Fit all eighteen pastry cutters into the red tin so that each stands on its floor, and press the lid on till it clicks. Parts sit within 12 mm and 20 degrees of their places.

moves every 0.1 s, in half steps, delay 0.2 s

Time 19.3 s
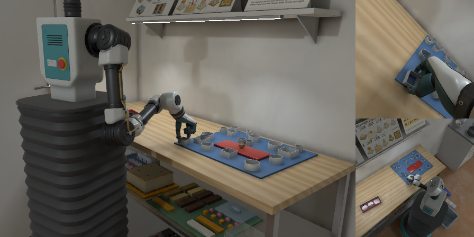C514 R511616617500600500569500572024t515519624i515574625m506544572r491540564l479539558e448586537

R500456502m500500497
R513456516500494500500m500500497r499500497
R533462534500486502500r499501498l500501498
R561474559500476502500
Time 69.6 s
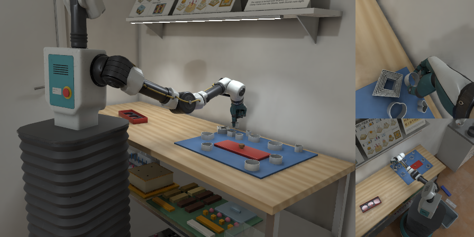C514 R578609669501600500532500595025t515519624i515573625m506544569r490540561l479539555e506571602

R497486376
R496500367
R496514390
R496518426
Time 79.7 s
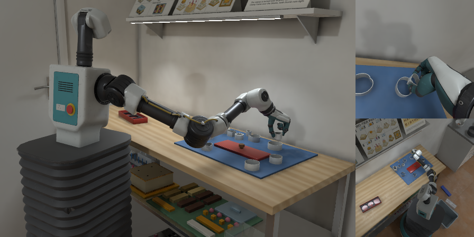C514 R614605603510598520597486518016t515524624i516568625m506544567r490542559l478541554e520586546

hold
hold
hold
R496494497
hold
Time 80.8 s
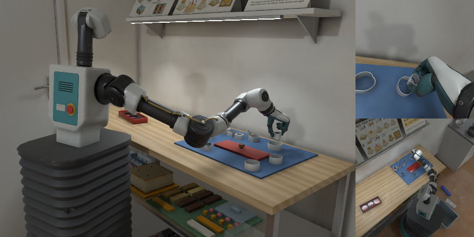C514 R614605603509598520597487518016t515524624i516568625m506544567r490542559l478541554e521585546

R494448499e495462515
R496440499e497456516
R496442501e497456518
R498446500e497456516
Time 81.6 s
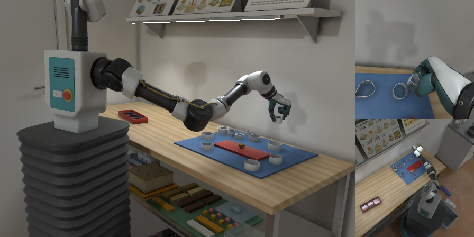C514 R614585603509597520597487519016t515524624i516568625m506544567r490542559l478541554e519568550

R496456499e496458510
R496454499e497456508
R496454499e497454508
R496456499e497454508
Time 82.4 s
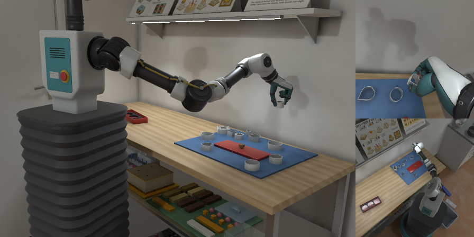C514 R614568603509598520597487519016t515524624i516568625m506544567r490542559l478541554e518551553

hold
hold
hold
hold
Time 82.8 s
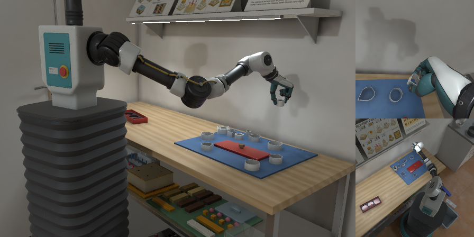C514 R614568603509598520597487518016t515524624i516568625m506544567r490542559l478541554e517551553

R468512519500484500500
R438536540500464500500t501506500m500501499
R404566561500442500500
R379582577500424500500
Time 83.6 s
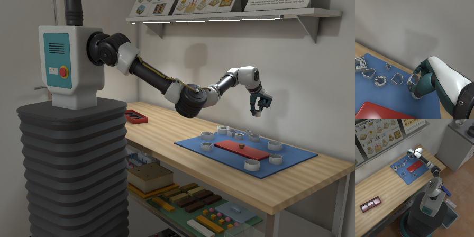C514 R583591623496598521564487576017t515525625i516568625m506545566r490542559l478541554e510560541

R393576559502430500500t501505499i500495499m500499501
R422552542502448500500t501504499
R458524521500472500500i500496499
R482506509l501499501
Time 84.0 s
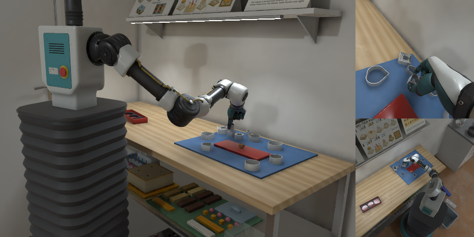C514 R562606634487598517525487596017t516524625i515568625m506544566r490542559l478541554e505569549

R496498501500498500500t500506499i501495499
hold
Rt500507499i501494499
R496498499500498500500i500494499l500501499
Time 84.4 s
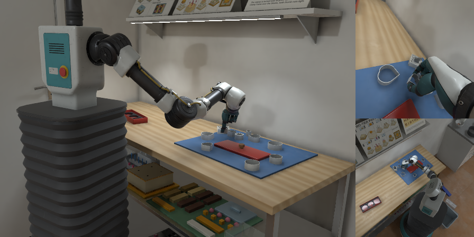C514 R559608636485598516517487598016t516524625i515568625m506544567r490542559l479540554e504569551

R496504499500492500500
R496506499500490500500
R496504499
R496504499t500504499i501495499
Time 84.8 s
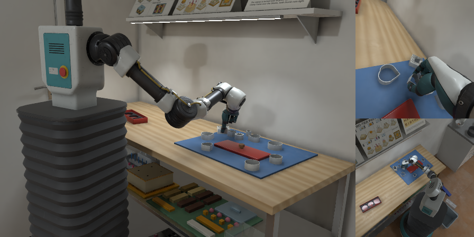C514 R558610636484598515513487598016t516525625i515568625m506544567r490542559l478541554e504569552

R496510499r500499501l501499501
R498516500t499503499m500500501
R498522500t499505499
R498522502t500506499i501494499
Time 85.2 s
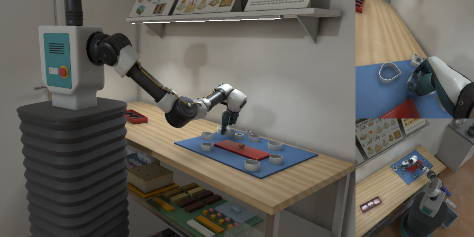C514 R558612635484598515512487598016t516524625i515568625m506544567r490542560l479540554e504570553

R496518501
R496512499t501507499m500501499r500501499
Ri500494499l500501499
hold
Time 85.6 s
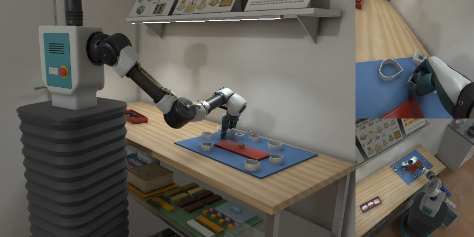C514 R558617636484598515512487598016t515524624i516568625m506544568r490541560l479540554e503571555

hold
Rt500503499i500497499
Rt500499500i501500500l500499501
Rt500498500i501502500
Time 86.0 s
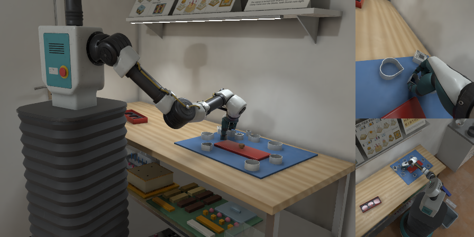C514 R558617636484598515512487598016t515525624i515568626m506544567r490542559l478541554e503571555

R498496500t500496500i500504500
Rt500494500i500506500m500500502r500500502l501500501
Rt500496500m500499505r500498503l500500502
Ri500502500r500499504l500500503
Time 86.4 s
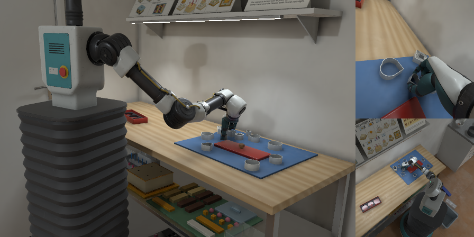C514 R558617636484598515512487598021t515522624i515571626m506544567r490542559l478540554e503571555

Rm500499505r500498503
R498488502496500497500m500500503r500499503
R496476501493500495500r500500502l501500502
R496464501491500490500r500500502
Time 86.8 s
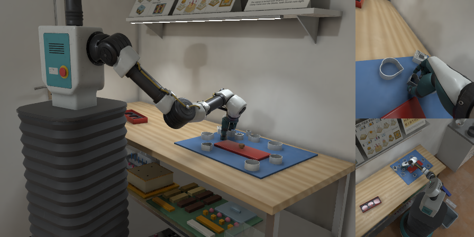C514 R558617635484598515512487598025t515519624i515575626m506543572r490540564l478540557e503571555

R496462499491502490500m500500501
R503464509488512488500t500496500i499504500r500500501l500499501
R514468523481530483500
R531476542480556484500t500497500
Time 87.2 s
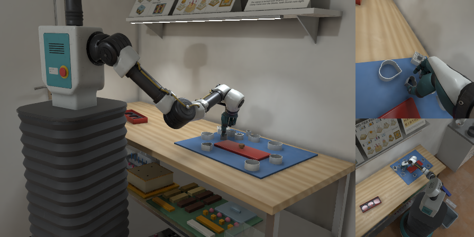C514 R558611636490599509513492599025t515519624i515575626m506543574r490540566l479540559e502572555

R551486557489580492500i500501500
R555500560496584497500
R547514548498570498500
R527518531498546498500
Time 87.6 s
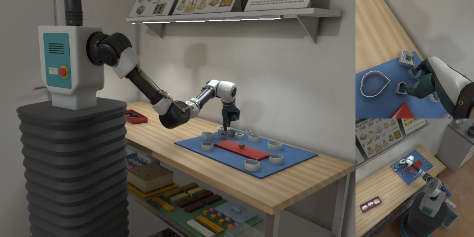C514 R567608644499600501553500585031t515515624i515578626m506543574r490540566l478539560e496575574

R510508512500520498500
hold
hold
hold
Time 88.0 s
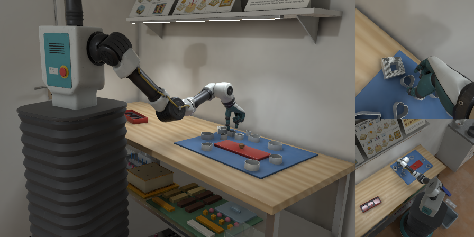C514 R572611650500600500574500567031t515515624i515578626m506543574r490540566l478539560e494574582

hold
R498498502
R498502502
R496512501
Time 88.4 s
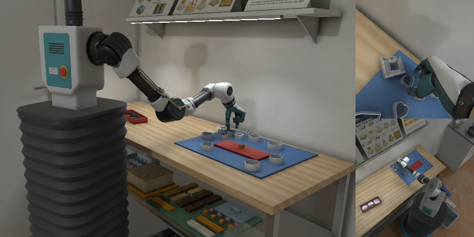C514 R572611650500600500574500567031t515515624i515578626m506543574r490540566l478539560e494574583

R496520499
R496526499
R498520500t500506500i500494500
hold
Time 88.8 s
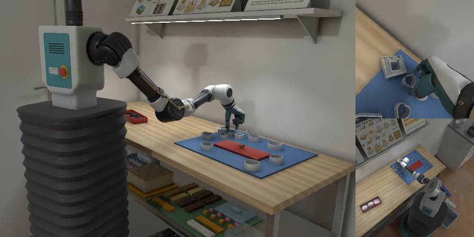C514 R572614650500600500574500567031t515515624i515578626m506543574r490540566l478539560e493575583

R498498498i500494500
Rt500501500i500498500
Rt501505499i501493499m500500499r500500499l500500499
R496496499t501506499m500500497r500500497l501500497
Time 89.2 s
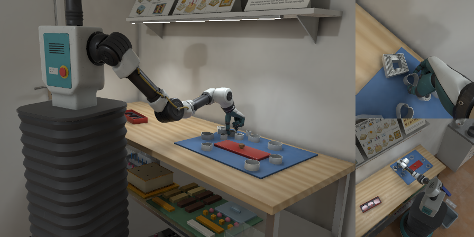C514 R572617650500600500574500567023t515520625i515573626m506543574r490540566l478539560e493575583

R496488499i501493499
R496476499t500506499m500500497r500500497
R498464500m500500497r500500497l500500498
R498454500m500500497l500500498
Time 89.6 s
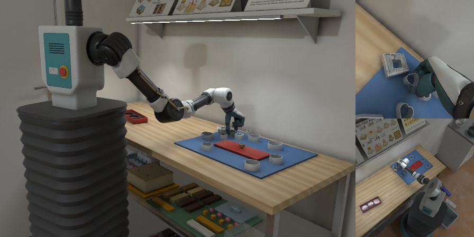C514 R572616650500600500574500567021t515521624i515571626m506543572r490540564l479539557e493575583

R493452495500510500500m500500497r500501497l500501498
R484458485500526500500
R472472473498546500500m500501498l500501499
R462484459498566500500
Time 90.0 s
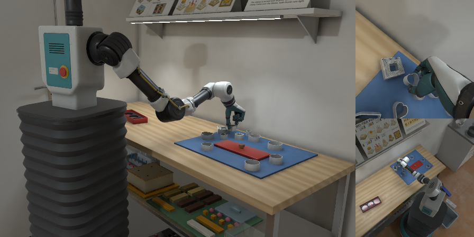C514 R572607649500600501577500563021t515521624i515571626m507543568r490540560l479540555e493575582

R457494452500578500500
R455498452500582500500
R461504457500574500500
R469514466498558500500
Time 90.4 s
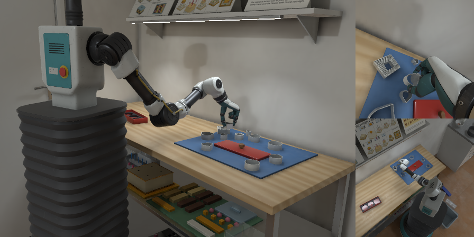C514 R564605641500600501598500520021t515521624i515571626m506544567r490541560l479540554e485581582

R479516478498538500500
R490510490
hold
hold
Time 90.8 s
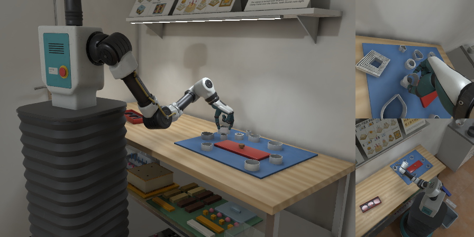C514 R559608635501600500599499484021t515521624i515571626m506544567r490541560l479540554e480583583

hold
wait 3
R498498502
hold
hold
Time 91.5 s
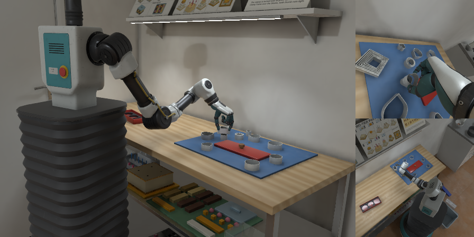C514 R559608635500600500599500484021t515521624i515571626m506544567r490541560l479540554e480583583

R496496499500502500500
hold
R498496500500500500500
R500500500500498500500
R500504500500496500500
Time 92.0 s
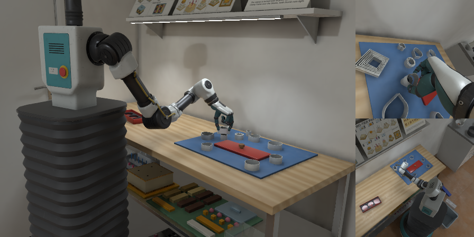C514 R559609635500600500599500483021t515521624i515571626m506544567r490541560l479540554e480583584

R498510500
R498516500
R498522500
R496524499
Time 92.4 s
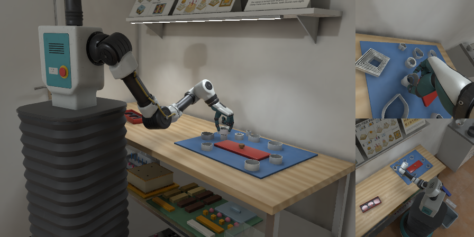C514 R560611635500600500599500485021t515521624i515571626m506544567r490541560l479540554e480583583

R496522499
R498518500
R498510500
hold
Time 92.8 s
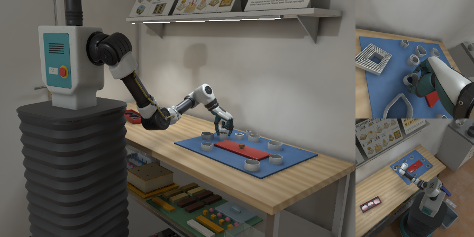C514 R559616635500600500599500485021t515521624i515571626m506544567r490541560l479540554e479584583

hold
Rt500503500i500497500
Rt500499500i500499500
Rt500498500i500502500
Rt500496500i500504500
Rt500496500i500505500
Rt500498500m500500501r500500501l500500501
